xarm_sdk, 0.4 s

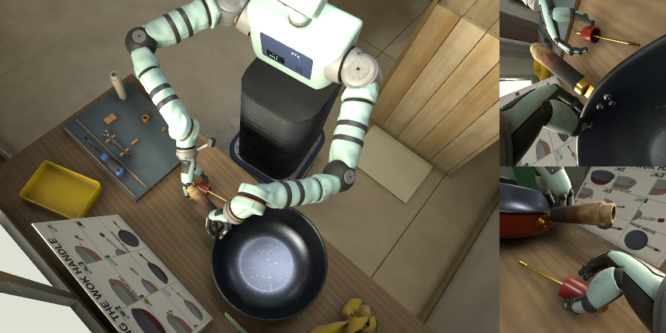R 599 -4 24, -8 50 -86, 99 15 -1, 45, tips 13 10 105, 17 68 105, 3 68 106. L 701 139 82, 46 28 -84, -11 96 26, 0, tips 13 -34 103, 18 -43 105, 3 -43 103. Base. Camera 905 305 1070, -39 -20 -90, -55 83 6
right.set_servo_cartesian([598.5, -3.8, 24.1, -179.5, -30.5, 98.1])
right.set_gripper_position(475)
right.move_thumb(12.9, 10.1, 104.9)
right.move_index(17.2, 67.6, 105.3)
right.move_middle(3.5, 68.0, 105.7)
left.set_servo_cartesian([701.4, 138.8, 82.4, 163.0, 28.4, 178.4])
left.set_gripper_position(0)
left.move_thumb(12.6, -34.1, 103.2)
left.move_index(17.8, -42.7, 104.5)
left.move_middle(3.4, -43.4, 103.1)
base.move(0.0, 0.0, 0.0)

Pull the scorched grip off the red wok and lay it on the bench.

right.set_servo_cartesian([595.1, -0.2, 57.8, -179.5, -28.0, 96.6])
right.move_thumb(13.0, 9.8, 104.9)
right.move_index(17.1, 67.8, 105.3)
right.move_middle(2.7, 68.4, 105.7)
left.set_servo_cartesian([701.0, 138.7, 83.5, 163.0, 28.6, 178.4])
left.set_gripper_position(5)
left.move_thumb(20.1, -75.1, 72.1)
left.move_index(14.8, -16.5, 87.5)
left.move_middle(5.5, -23.3, 87.8)
base.move(0.1, 0.0, 0.0)
